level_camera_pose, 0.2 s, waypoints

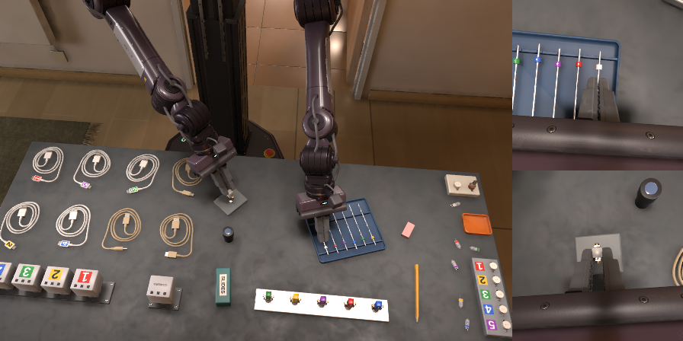R -78 949 608, 35 87 -36, -73 1 -68, 11. L 158 987 491, 12 87 -48, -97 0 -23, 1. Camera 1749, 0 82 57, 100 1 0
R480737402535587464427501432011 L540747373512587452403500477001

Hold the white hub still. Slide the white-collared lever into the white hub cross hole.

R480737402535587464427500432000 L539742373512587451403500477000
